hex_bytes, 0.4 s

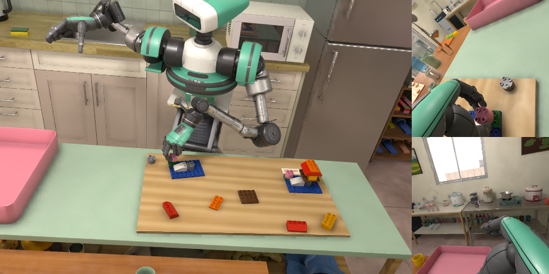R -452 452 1205, -27 63 -73, -96 -24 15, 96, tips 15 -12 123, 21 106 124, 4 106 125, -13 107 122, -28 104 102. L -47 812 1084, 0 100 0, 71 0 71, 25, tips 15 -27 124, 24 -67 125, 6 -67 125, -10 -42 56, -22 -42 51. Base. Camera 1677, 5 55 83, 100 -10 0

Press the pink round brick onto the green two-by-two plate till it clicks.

8008008008008008000008008008008008008008008008008008008008008008008127E284A7F27FB7FAE5A800800800800800800800800800800800800800800800800800800
